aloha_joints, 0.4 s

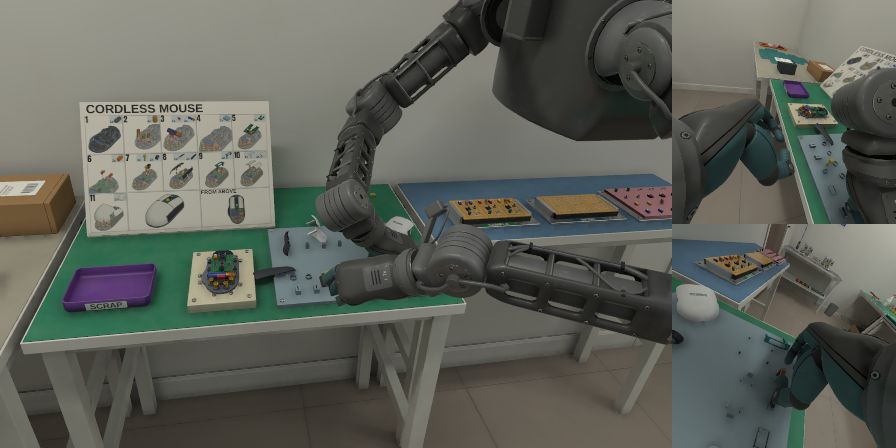R joints 48 4 -83 75 85 -100 -101, 299 45 22, -7 -14 -99, -100 7 6, 11, tips 17 28 106, 17 65 108, 6 44 74, -10 40 66. L joints -15 53 -16 124 50 -33 50, 421 171 113, 1 -70 -71, -100 -4 3, 5, tips 17 -33 106, 18 -61 108, 7 -43 74, -10 -40 66. Torso joints 423. Base. Camera 586 783 587, -19 -84 -50, -98 19 5
[-0.254, 0.922, -0.278, 2.167, 0.878, -0.584, 0.877, 0.05, 0.017, -0.033, 0.106, 0.018, -0.061, 0.108, 0.007, -0.043, 0.074, -0.010, -0.040, 0.066, 0.833, 0.069, -1.444, 1.312, 1.492, -1.753, -1.767, 0.12, 0.017, 0.028, 0.106, 0.017, 0.065, 0.108, 0.006, 0.044, 0.074, -0.010, 0.040, 0.066, 0.423, 0.000, 0.000, 0.000]

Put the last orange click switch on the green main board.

[-0.254, 0.922, -0.278, 2.167, 0.878, -0.584, 0.877, 0.06, 0.017, -0.033, 0.107, 0.018, -0.061, 0.108, 0.007, -0.043, 0.074, -0.010, -0.040, 0.066, 0.831, 0.068, -1.446, 1.309, 1.488, -1.750, -1.770, 0.12, 0.017, 0.029, 0.106, 0.017, 0.065, 0.108, 0.006, 0.044, 0.074, -0.010, 0.040, 0.066, 0.424, 0.000, 0.000, 0.000]
